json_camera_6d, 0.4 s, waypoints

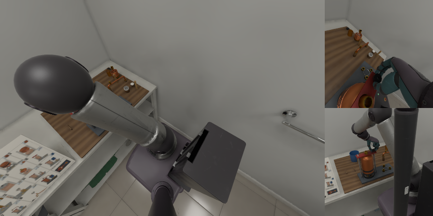R -405 -75 649, -1 51 86, 49 -75 45, 22, tips 14 28 124, 23 65 125, 7 65 125, -10 42 56, -22 42 51. Base. Camera 1548, 0 -51 -86
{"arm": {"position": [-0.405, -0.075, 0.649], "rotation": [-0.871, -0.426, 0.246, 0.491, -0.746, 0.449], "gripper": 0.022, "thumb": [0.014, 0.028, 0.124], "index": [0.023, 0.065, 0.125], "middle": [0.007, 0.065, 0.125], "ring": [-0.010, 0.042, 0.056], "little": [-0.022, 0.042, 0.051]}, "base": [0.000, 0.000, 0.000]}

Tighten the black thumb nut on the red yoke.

{"arm": {"position": [-0.405, -0.075, 0.649], "rotation": [-0.017, -0.859, 0.511, 1.000, -0.013, 0.012], "gripper": 0.007, "thumb": [0.018, 0.055, 0.114], "index": [0.022, 0.053, 0.121], "middle": [0.006, 0.054, 0.121], "ring": [-0.010, 0.043, 0.056], "little": [-0.022, 0.042, 0.051]}, "base": [0.000, 0.000, 0.000]}
